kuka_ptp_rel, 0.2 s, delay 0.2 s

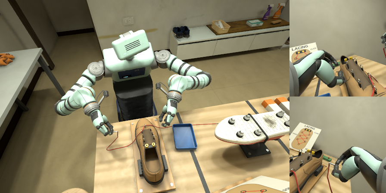R joints 90 61 -20 108 74 -82 87, 703 -144 162, 43 51 -75, 89 -8 46, 0, tips 15 32 90, 16 44 92, 6 37 56. L joints 100 60 -37 105 71 -68 92, 704 59 149, 34 -61 -71, -90 0 -43, 10, tips 14 -23 91, 14 -56 92, 5 -36 62. Torso joints 24. Base. Camera 1032 -52 705, -67 10 -74, 21 98 -6

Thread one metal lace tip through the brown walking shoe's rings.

R: PTP_REL {A1 1.86, A2 -6.16, A3 -3.03, A4 -0.85, A5 -6.09, A6 -0.59, A7 4.27}
R: GRIP(0.2)
L: GRIP(10.5)
